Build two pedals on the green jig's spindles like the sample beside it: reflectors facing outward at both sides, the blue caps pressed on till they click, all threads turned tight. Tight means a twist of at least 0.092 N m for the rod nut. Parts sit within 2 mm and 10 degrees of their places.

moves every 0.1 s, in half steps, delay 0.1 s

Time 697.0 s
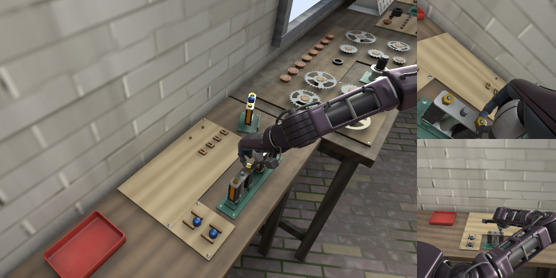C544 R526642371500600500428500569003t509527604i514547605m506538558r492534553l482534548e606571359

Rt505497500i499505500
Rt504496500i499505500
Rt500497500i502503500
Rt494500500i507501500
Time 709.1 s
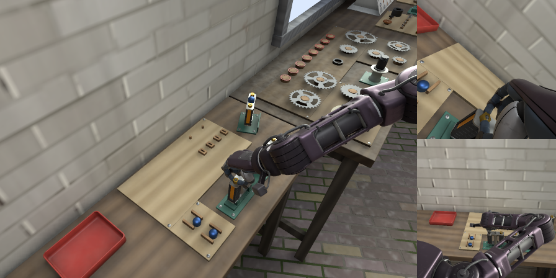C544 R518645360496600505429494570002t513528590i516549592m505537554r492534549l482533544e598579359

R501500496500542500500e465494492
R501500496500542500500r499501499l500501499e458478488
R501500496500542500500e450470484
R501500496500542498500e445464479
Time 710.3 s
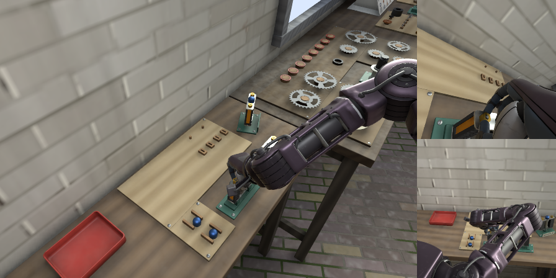C544 R518645360498600506466494594003t514528590i516549592m505537553r491536547l482535542e586574356

R499498496500506500500e491496496
R501500496500518500500e477486489
R501500496500526500500e467476484
R501500496502528500500e464478482
R499500496502528500500e464478480
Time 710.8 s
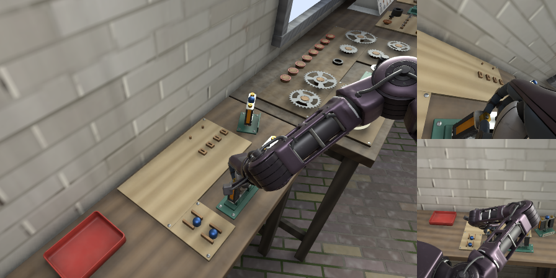C544 R518645360498600506475494597003t514528590i516549592m505537553r491536547l482535542e582571354

R501500496500528500500e463478478
R501500496500524500500
R501500496500518500500e480486487
R501500496500514500500
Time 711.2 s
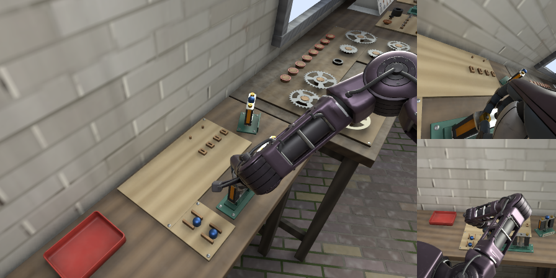C544 R518645360499600506492494600003t513528590i516549592m505537553r491536547l482535542e576567350

R501500496500512500500
R501500496500510500500e487494491
R501500496500510500500t507518490i503483489e485492489
Re490494492
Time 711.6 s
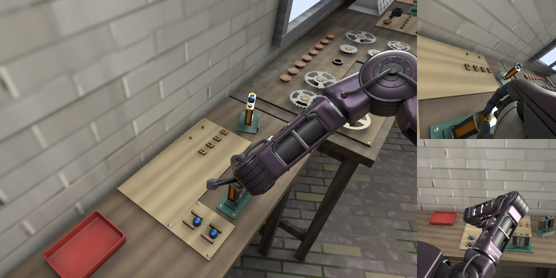C544 R518645360500600506501494600003t512528590i516549592m505537553r491536547l482535542e572565348

hold
R501500496500502500500
hold
hold
Rt505513493i502488493
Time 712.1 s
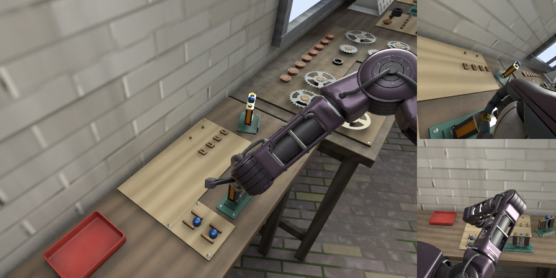C544 R518645360500600506503494600003t513528590i515549592m505537553r491536547l482535542e572565348

Rt502504498i501496498
Rt499498500i499501500
Rt499496500i498503500
Rt499494500i499506500
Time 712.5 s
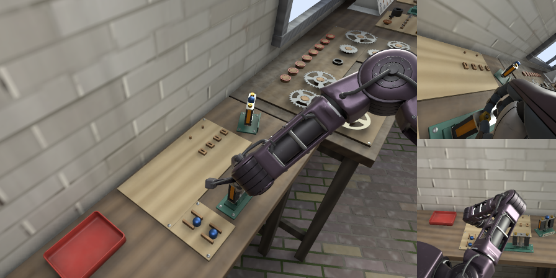C544 R518645360500600506504494600004t513527590i516550592m505537553r491536547l482535542e572565348

Rt500495500i498506499m500499504r500500503l500499501
Rt501497500i498505499m500499506l500498504
Rt501500501i499501500m500499506r500497504l500499503
R500496498m500500505r500498505l501499505
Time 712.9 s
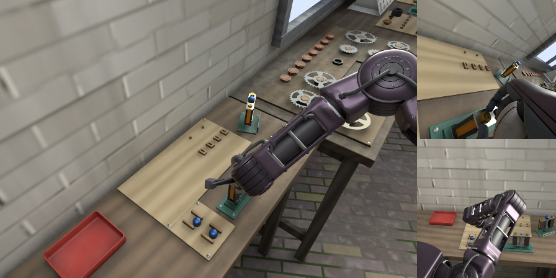C544 R518645360500600506504494600012t513522590i514557591m505536559r491535550l481533545e572565348

R501484498t501501500r500500503e496482493
R501476498500500498500r500501503e497468488
R501480496m500500501r500500502e495474489
Rl500500501e499488494
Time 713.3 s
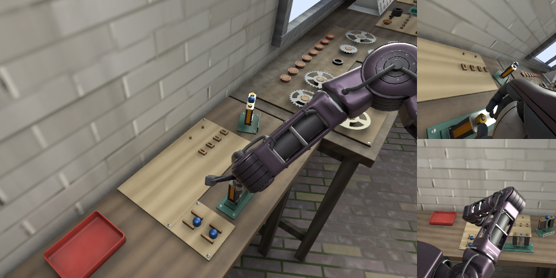C544 R518643360501600506504494600010t514523590i514556592m505536561r491535554l482533549e571562347

Rl500500501
hold
hold
R502486500500492500500
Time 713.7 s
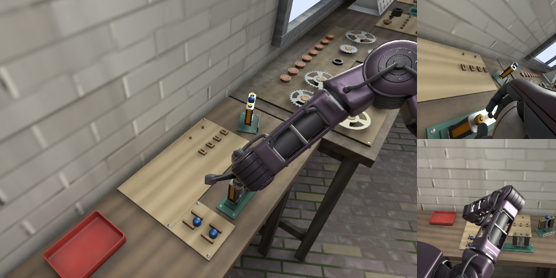C544 R518642360501600506504494600010t514523590i514556592m505536562r491534555l482533550e571560346

R505468505500478500500
R509464512500458502500
R515478517500440500500e576490532
R518494520500428500500e599520547
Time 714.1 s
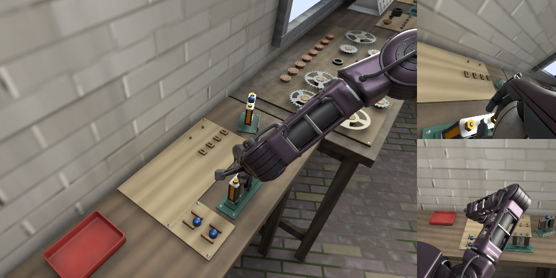C544 R519637361499600506484494599010t514523590i514556592m505536562r491534555l482533550e577557348

R518498522500424500500e612544552
R516498523500422502500e612556543
R517498525500424502500e604548529
R518500522500424500500e591540518
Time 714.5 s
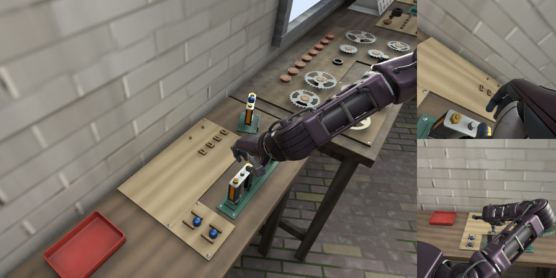C544 R523637366496600504437494577010t514523590i514556592m505536562r491534555l482533550e597563356

R518498522500424500500e575530510
R513508519500434502500e553524505
R510528514500450502500e524528504
R504532507500472500500e511524503
